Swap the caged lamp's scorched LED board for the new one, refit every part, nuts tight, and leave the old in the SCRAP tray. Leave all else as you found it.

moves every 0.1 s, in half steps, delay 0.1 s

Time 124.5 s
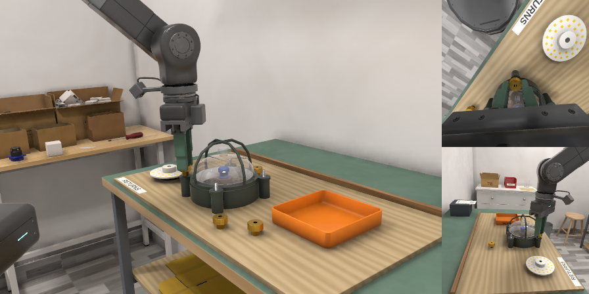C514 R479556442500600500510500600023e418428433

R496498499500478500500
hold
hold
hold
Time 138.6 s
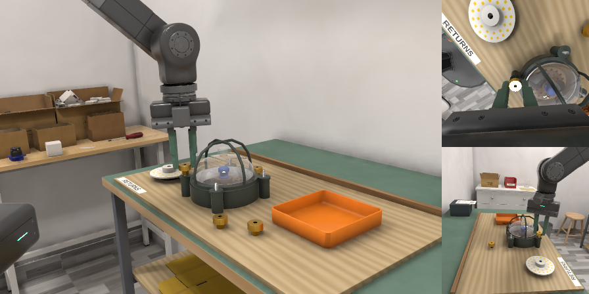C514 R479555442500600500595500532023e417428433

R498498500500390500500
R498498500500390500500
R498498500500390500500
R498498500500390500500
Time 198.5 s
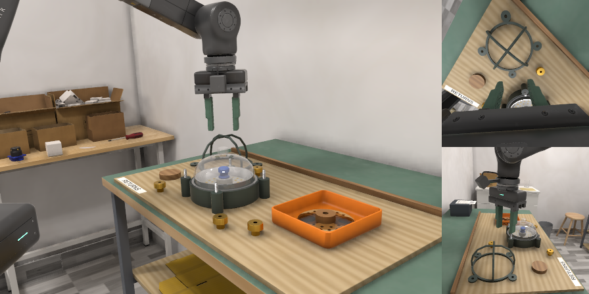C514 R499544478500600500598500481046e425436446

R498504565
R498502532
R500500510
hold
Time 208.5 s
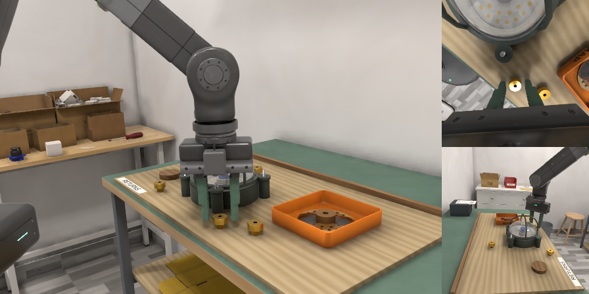C514 R496566403500600500600500493036e437437416

hold
hold
hold
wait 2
R498472510500498500500
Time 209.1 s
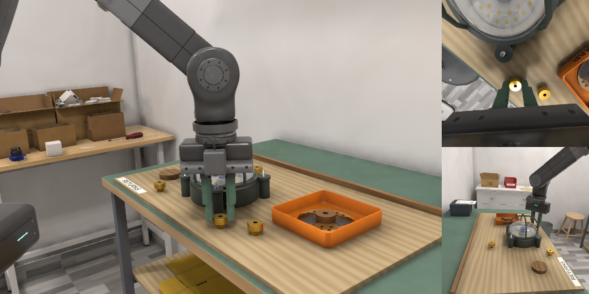C514 R496566403500600500600500493023e437437416

R496444522500496500500
R494426546500492500500
R492424564500490500500
R492442564500490500500
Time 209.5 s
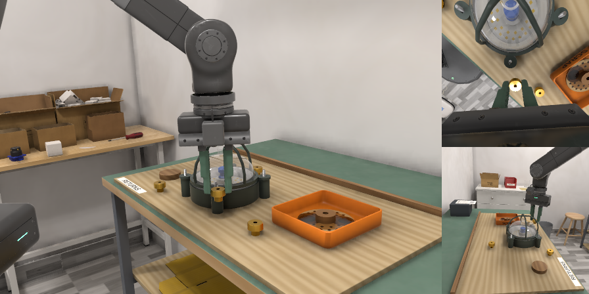C514 R495554410500600500600500497023e430432418

R494468552
R497488530
hold
hold
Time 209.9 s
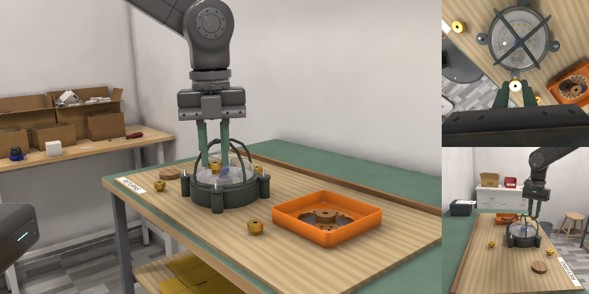C514 R494548420500600500600500500023e424429422

R498498498500498500500
hold
hold
R498512502
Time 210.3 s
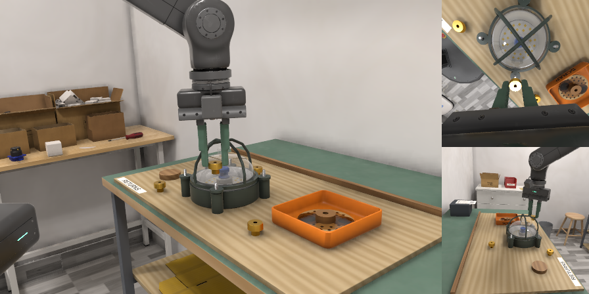C514 R494548419500600500600500501023e424429422

R498524502
R498524502
R498518500
R498510500
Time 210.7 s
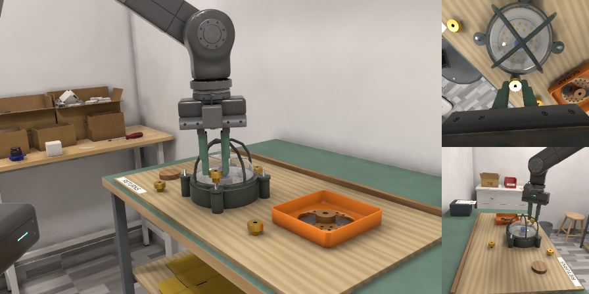C514 R494553420500600500600500501023e427431423

hold
hold
hold
R498506500
R498512500500508500500
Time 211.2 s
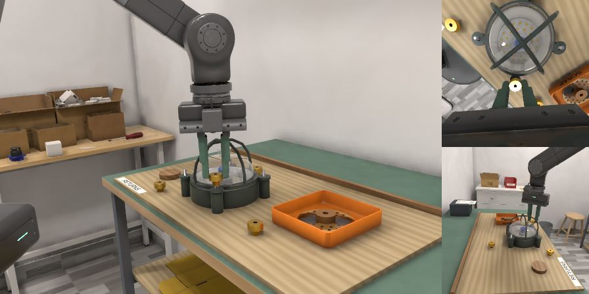C514 R494554420500600500600500501023e428431423

R498510500500550500500
R500502500500594498500
R500502500500614500500
R500502500500618500500
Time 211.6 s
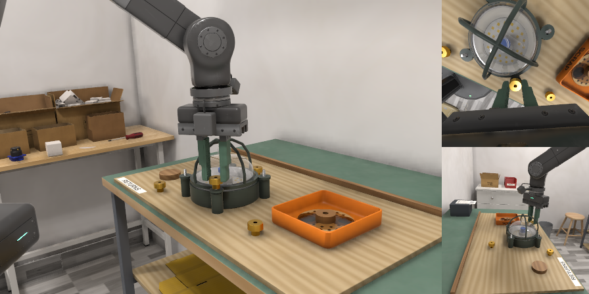C514 R494555420500600500584500446023e428432423

R498502500500618498500
R498502500500618498500
R498502500500620500500
R498502502500620500500
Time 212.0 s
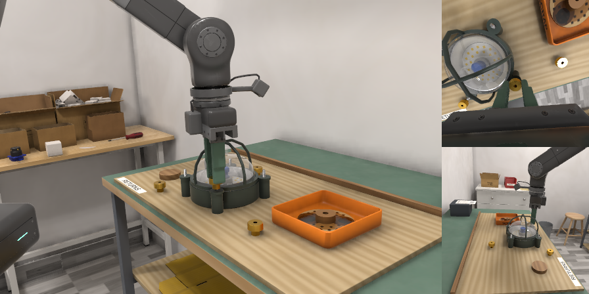C514 R494555419500600500511500401023e428432423

R498502502500620500500
R498502502500618500500
R498502502500618500500
R500502502500620500500
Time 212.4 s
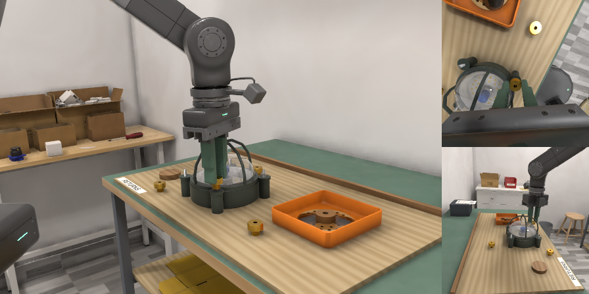C514 R494555419500600500430500428023e428432423

R500502502500620500500
R500502502500618500500
R500502502500618500500
R500502502500618500500
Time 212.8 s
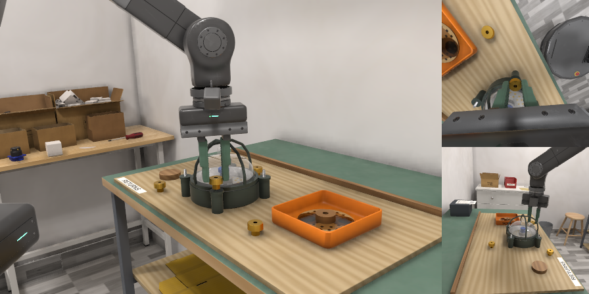C514 R494555419500600500400500498023e428432423

R500502502500618498500
R500502502500612498500
R500498502500570500500
R500494502500526500500
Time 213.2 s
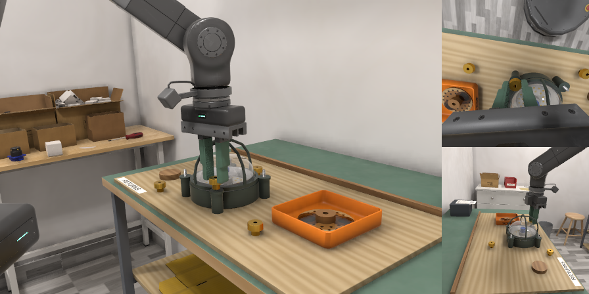C514 R494555419500600500430500572023e428432423

hold
R500492502
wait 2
R500494502502500498510
R500494502502500498508
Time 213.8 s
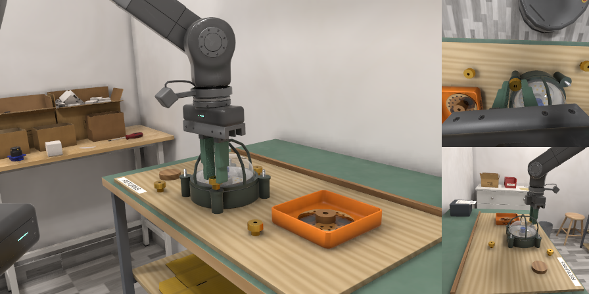C514 R494555419500600500434500575023e428432423

hold
hold
hold
hold
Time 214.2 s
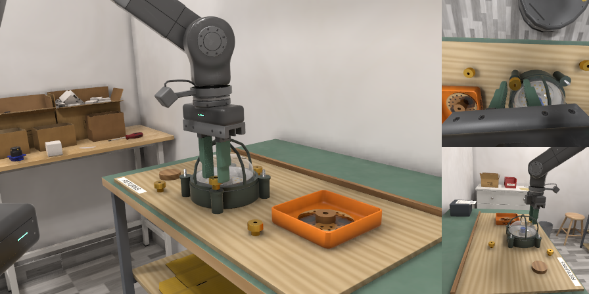C514 R494555420500600500434500575031e428431423

R498494498500472500500
R498488498500426500500
R498484500500396500500
R498486500500386500500
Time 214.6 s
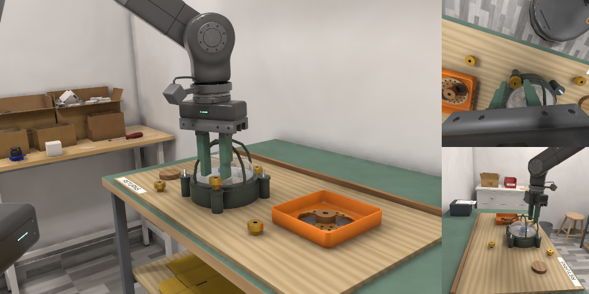C514 R494552420500600500407500537031e427431423

R498492500500382500500
R498498500500382500500
R498498500500384500500
R498500500500384500500
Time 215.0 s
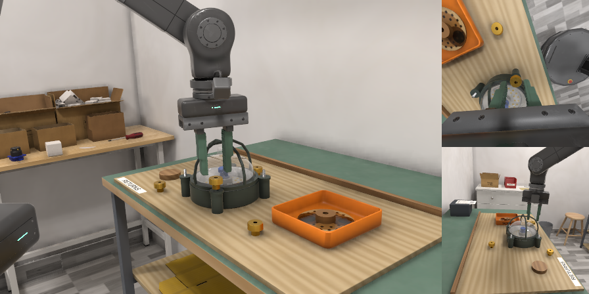C514 R494552420500600500408500461031e426430423

R498500500500384500500
R498500500500382500500
R498498500500382500500
R498498500500384500500
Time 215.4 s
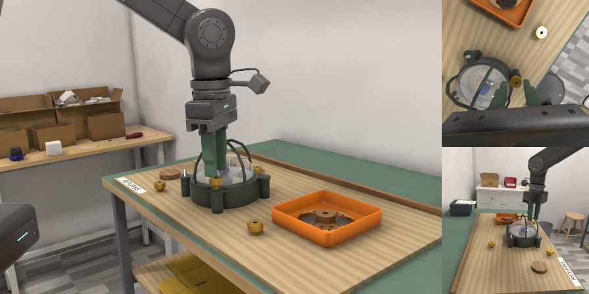C514 R494552420500600500482500402031e426431423

R498498500500384500500
R498500500500384500500
R498500500500384500500
R496500499500382500500
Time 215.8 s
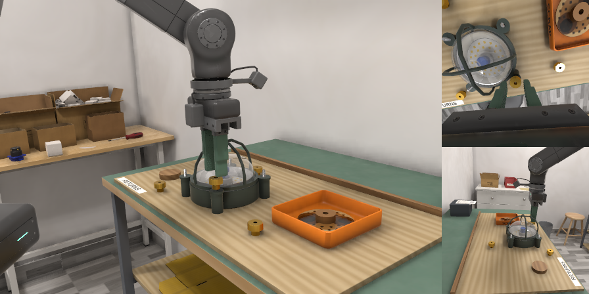C514 R494552420500600500564500423031e426431423

R496500499500382500500
R498504500500384498500
R498510500500384498500
R498514498500384500500
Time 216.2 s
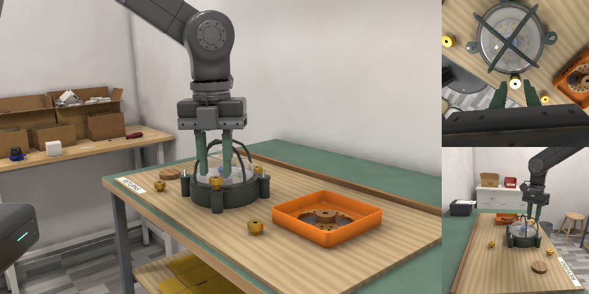C514 R494553420500600500600500490031e427431423

R498512498500410500469
R498506500500456500500
hold
hold
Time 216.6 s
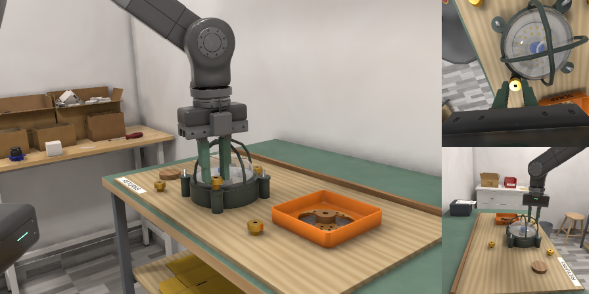C514 R494555419500600500591500541023e428432423

hold
R500498500
R500498500500526500500
R500498500500574498500
R500498500500606500500
R500498500500616500500
